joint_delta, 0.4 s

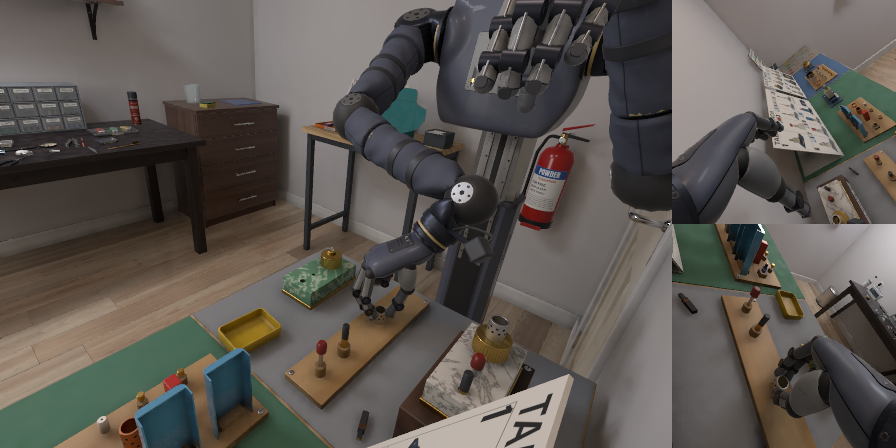R joints 60 -4 -91 68 31 -102 124, 531 37 34, 0 0 -100, 65 -76 0, 14, tips 15 33 124, 24 62 125, 6 63 125, -10 40 64, -21 39 58. L joints 58 13 -19 105 17 -111 24, 610 165 387, 17 0 -99, -99 0 -17, 96, tips 15 12 123, 21 -106 124, 4 -106 125, -13 -107 122, -28 -104 102. Torso joints 804. Camera 940 249 404, -71 -56 -44, -64 76 7

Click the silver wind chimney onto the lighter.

R505524506542503483501486t501512496i499492497m500493497r500500496l501500496 L500499499500499500500500
